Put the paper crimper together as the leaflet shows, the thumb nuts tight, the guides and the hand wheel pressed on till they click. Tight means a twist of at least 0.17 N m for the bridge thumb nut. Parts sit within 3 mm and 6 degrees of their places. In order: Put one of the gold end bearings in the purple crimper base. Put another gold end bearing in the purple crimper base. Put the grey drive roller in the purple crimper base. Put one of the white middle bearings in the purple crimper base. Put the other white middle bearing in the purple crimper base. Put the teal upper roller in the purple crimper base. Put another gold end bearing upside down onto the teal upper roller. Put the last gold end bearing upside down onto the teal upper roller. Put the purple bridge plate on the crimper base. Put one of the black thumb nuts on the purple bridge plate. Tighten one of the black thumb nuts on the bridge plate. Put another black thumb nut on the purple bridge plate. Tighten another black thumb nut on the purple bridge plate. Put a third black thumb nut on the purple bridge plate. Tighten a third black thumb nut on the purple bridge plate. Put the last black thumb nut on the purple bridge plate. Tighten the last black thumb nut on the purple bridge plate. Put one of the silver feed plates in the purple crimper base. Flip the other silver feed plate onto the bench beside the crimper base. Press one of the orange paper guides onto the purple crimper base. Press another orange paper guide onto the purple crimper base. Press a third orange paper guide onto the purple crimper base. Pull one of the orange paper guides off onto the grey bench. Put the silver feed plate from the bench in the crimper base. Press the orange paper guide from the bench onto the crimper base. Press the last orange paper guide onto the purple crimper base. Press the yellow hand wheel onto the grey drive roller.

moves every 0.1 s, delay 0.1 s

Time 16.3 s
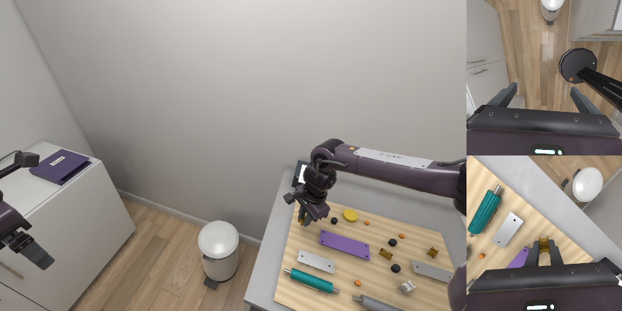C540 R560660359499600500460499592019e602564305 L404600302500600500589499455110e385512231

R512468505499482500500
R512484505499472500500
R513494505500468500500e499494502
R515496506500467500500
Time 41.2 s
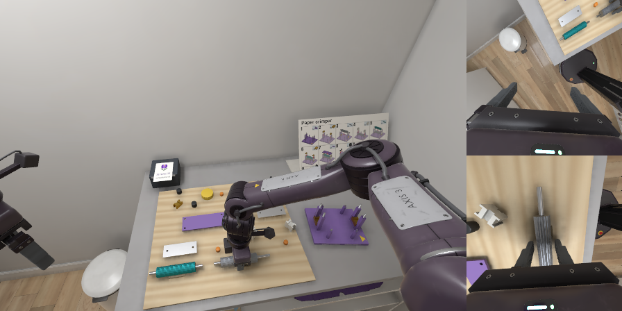C540 R504680334501600500516499401042e565569324 L404600302501600500589499455110e385512231

R501499499501500500478
hold
hold
hold
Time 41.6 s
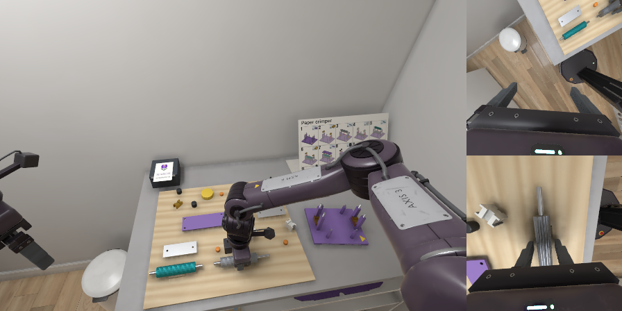C540 R504680334501600500516500401042e565569324 L404600302501600500589499455110e385513231

hold
hold
hold
hold
R501486499
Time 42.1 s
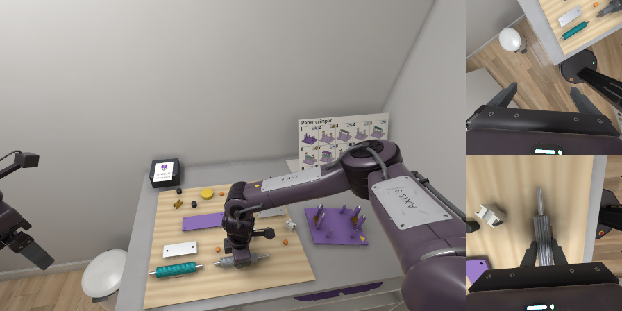C540 R504680334501600500516500401029e565569324 L404600302501600500589499455110e385512231

R503470500
R512457504500501501500
R525453507
R538458512499502500500
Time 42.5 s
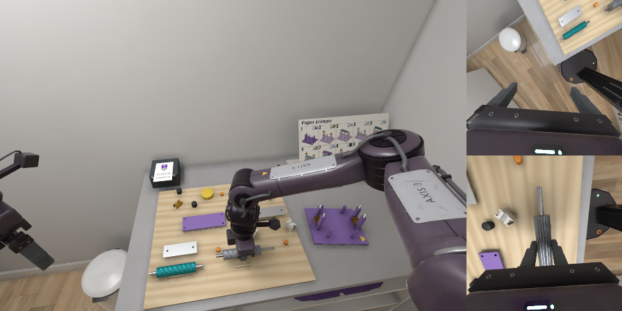C540 R508666335500600501515501401029e571563323 L404600302501600500589499455110e385512231

R547467517499503500500
R552474519500503500500e538483482 Le501500505
R553477519500502499500
R553480519500502499500
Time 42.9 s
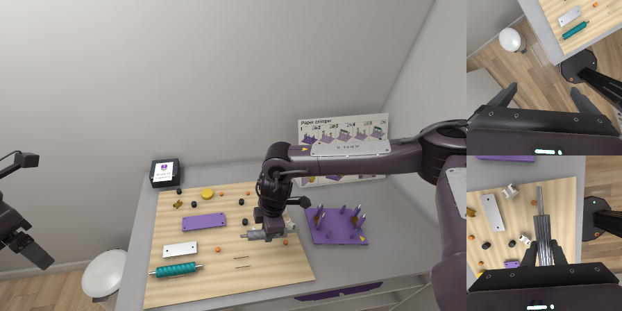C540 R528653342500600500511500401029e588554317 L404600302500600500589499455110e385513231

R555484519500503500500
R556487519500503500500
R556490520500503499500
R556494520500503499500
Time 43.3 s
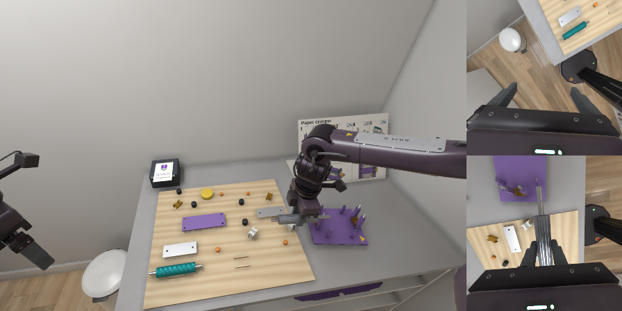C540 R552647351500600500507500400029e603552306 L403600302501600500589499455110e384513231

R556496520501503500500
R555498520501503500500
R555498519500503499500e503498496
R555500519500503499500e499497501
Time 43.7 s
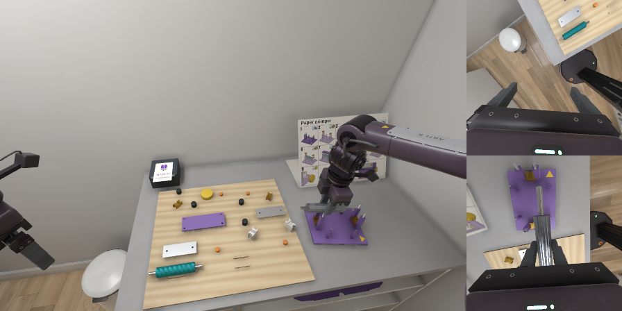C540 R577646361500600500503500400029e609552299 L403600302500600500589499455110e384513231

R550503518501503499500
R533512511
R514519504
R503513500
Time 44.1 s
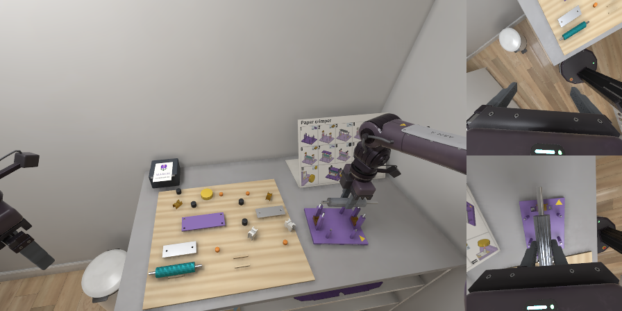C540 R595650367500600500499500400029e608552299 L403600302500600500589500455110e384513231

hold
hold
hold
hold
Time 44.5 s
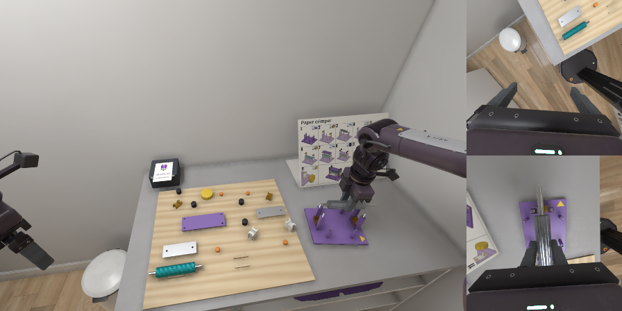C540 R596653367501600500500500400029e608553300 L403600302500600500589499455110e384513231

hold
R498499498
R498498498500501500500
hold
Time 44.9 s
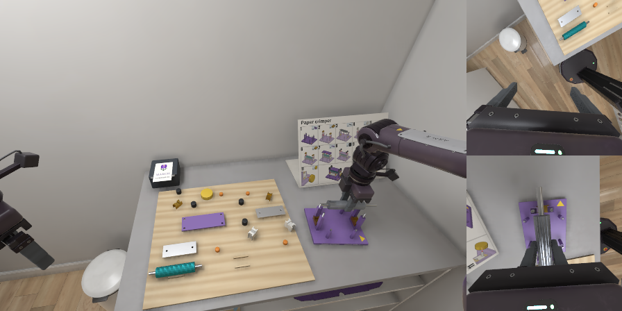C540 R595653367501600500499500400029e608553300 L403600302500600500589500455110e384513231

hold
R499498498
hold
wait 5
R498503498
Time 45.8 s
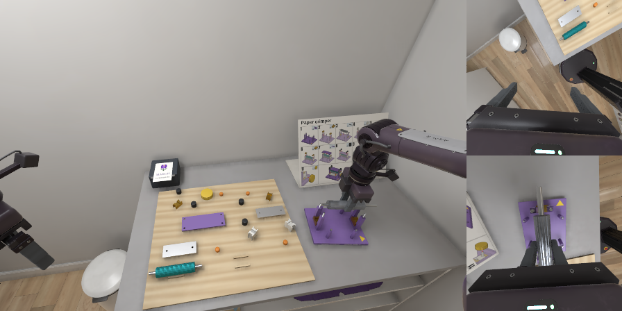C540 R595653367501600500499500400029e608553300 L403600302500600500589499455110e384513231

R497509498500500501500
R497519498
R498527499
R499529499
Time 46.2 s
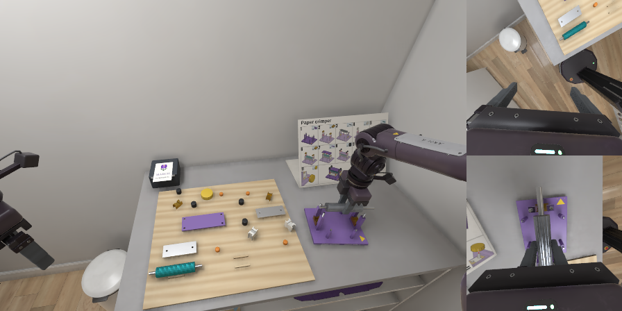C540 R595658367500600500499500400029e607555301 L403600302500600500589499455110e384513231

R500526498
R500517498
R500508498
R499502498
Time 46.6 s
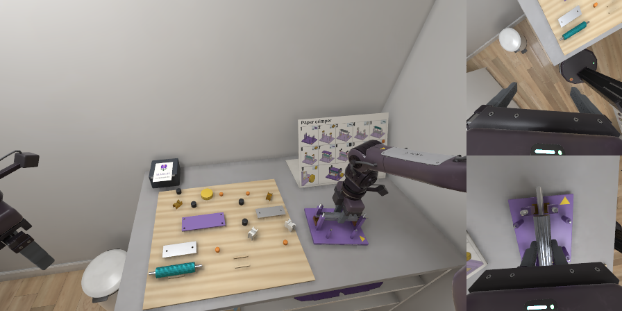C540 R595670367500600500499500400029e604559304 L403600302500600500589499455110e384513231

R499500498
R499500499
R499501499
hold
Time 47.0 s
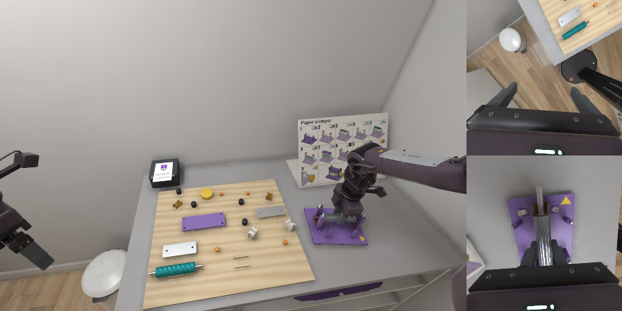C540 R595671367500600500499500400029e603560305 L403600302500600500589500455110e384513231

hold
hold
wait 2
R500497498
hold
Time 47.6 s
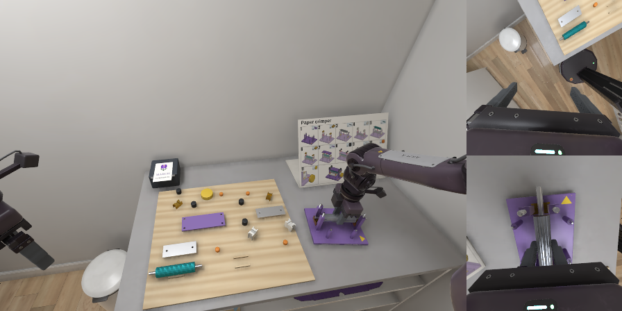C540 R595672367500600500499500400029e603560305 L403600302500600500589500455110e384513231

hold
hold
R499500498
R499503498
R499505498
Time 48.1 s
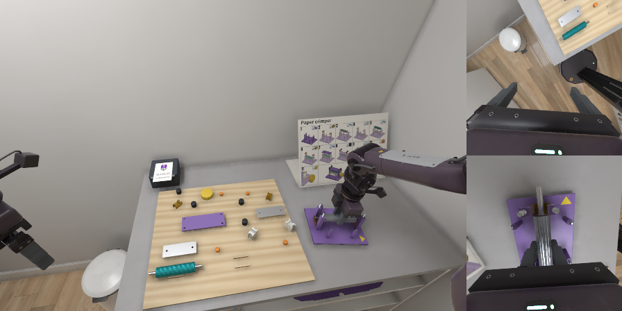C540 R595672367500600500499500400029e603560305 L403600302500600500589499455110e384513231

R500505499
R499503499
R499500498
hold
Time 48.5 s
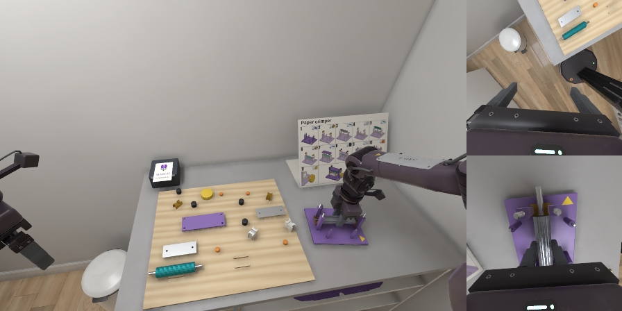C540 R595674367500600500499500400029e602561306 L403600302500600500589499455110e384513231

hold
R499500498500500500510
hold
hold
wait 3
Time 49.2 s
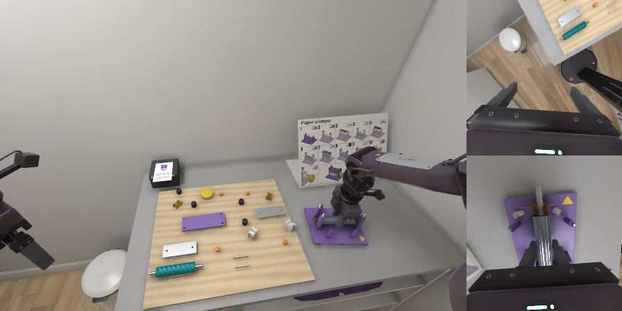C540 R595674367500600500499500400039e602561306 L403600302500600500589499455110e384513231

R500492499
R500481498
R499467498
R500454499
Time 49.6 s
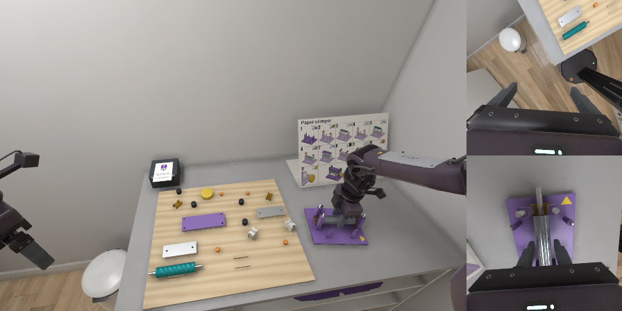C540 R595671367500600500499500400039e604560304 L403600302500600500589499455110e384513231

R496450499500502500500
R489454498500506500500
R477467497500514500500e499489501 Le501499503
R464485497499523500500
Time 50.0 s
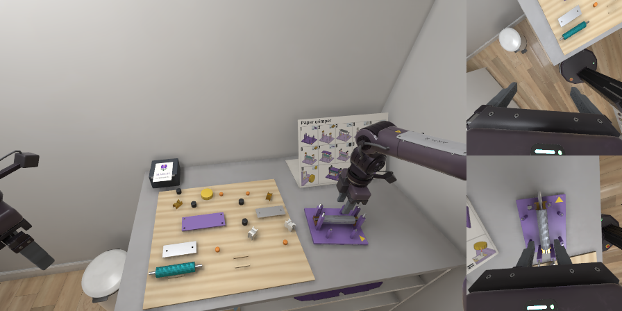C540 R593651367500600501495501400039e609554300 L403600302500600500589500455110e384513231

R457498497499528500497
R456505496499530500500
R456512496500530500500
R457521495501528500500
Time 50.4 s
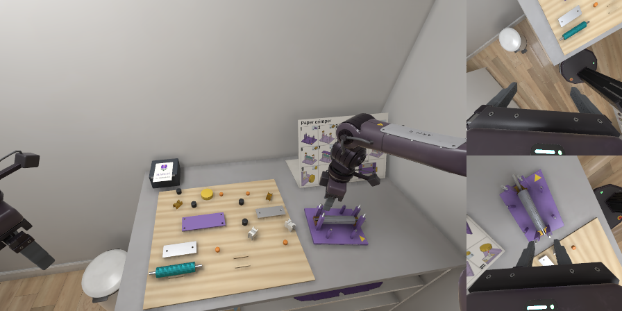C540 R576649366500600500456500410039e605553304 L403600302500600500589499455110e385513231

R459529495501526500500
R461534497500524500500
R470534498500519500500
R482529498501512501500
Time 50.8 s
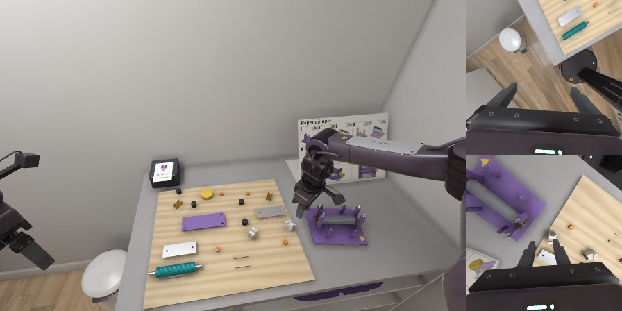C540 R558661365501600500425500434036e596559311 L403600302500600500589500455110e384513231

R492518498501506501497
R498507498
hold
hold
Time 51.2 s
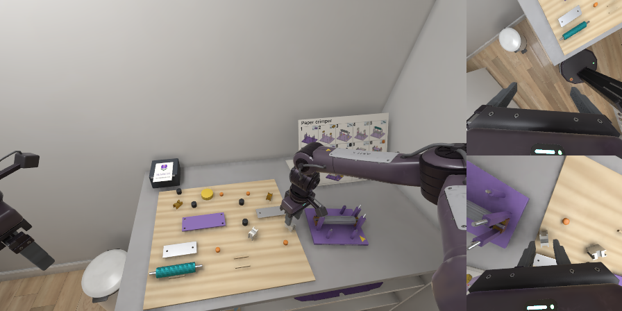C540 R553670365500600500417500444036e592563313 L404600302500600500589499455110e385513231

hold
hold
hold
hold
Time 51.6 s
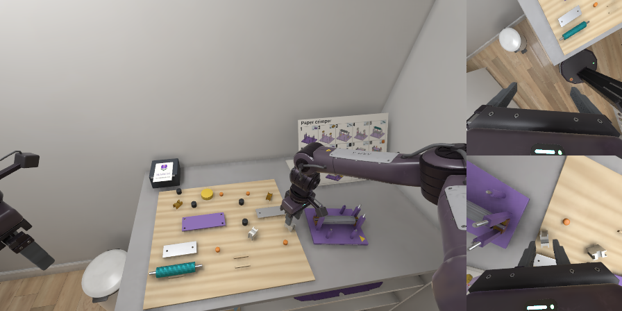C540 R553670365500600500417500444033e592563313 L403600302500600500589499455110e385513231

hold
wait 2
R501499499
hold
hold
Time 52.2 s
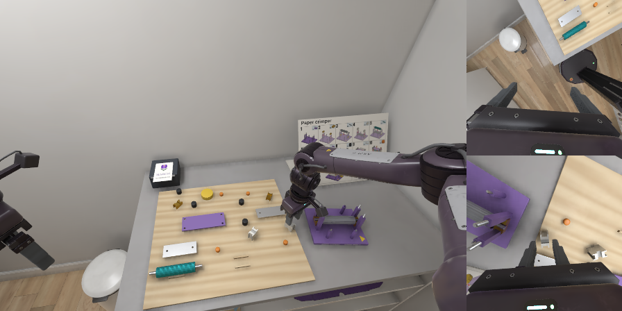C540 R553670365500600500417500443033e592563313 L403600302500600500589499455110e385513231

hold
R499508500
R498516501499500500500
R498518500
R499514500
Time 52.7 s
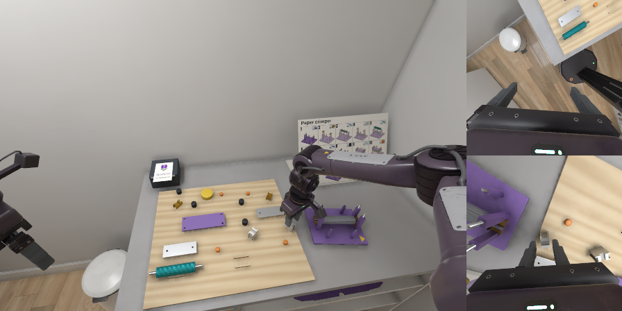C540 R553674365500600499417500444033e590565315 L403600302500600500589499455110e385513231

R500508498
hold
R500499498
R500499498501500500479
